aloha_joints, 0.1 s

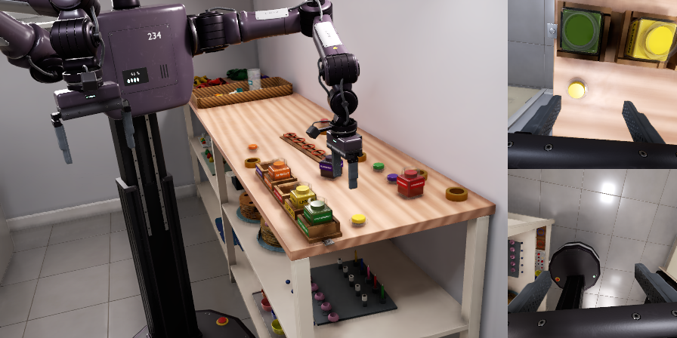R joints -41 140 52 108 -77 33 149, 463 -217 360, 0 0 -100, 0 -100 0, 110. L joints 98 64 -119 94 -68 2 17, 466 375 127, 0 0 -100, -97 23 0, 81. Torso joints 864. Base. Camera 1399 -379 639, -82 43 -36, 50 86 -10
[1.716, 1.109, -2.072, 1.647, -1.193, 0.036, 0.297, 0.73, -0.707, 2.438, 0.903, 1.883, -1.336, 0.577, 2.600, 1.00, 0.864, 0.000, 0.000, 0.000]

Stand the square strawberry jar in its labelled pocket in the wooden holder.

[1.715, 1.175, -2.079, 1.545, -1.194, 0.065, 0.153, 0.74, -0.707, 2.438, 0.903, 1.882, -1.336, 0.576, 2.599, 1.00, 0.864, 0.000, 0.000, 0.000]
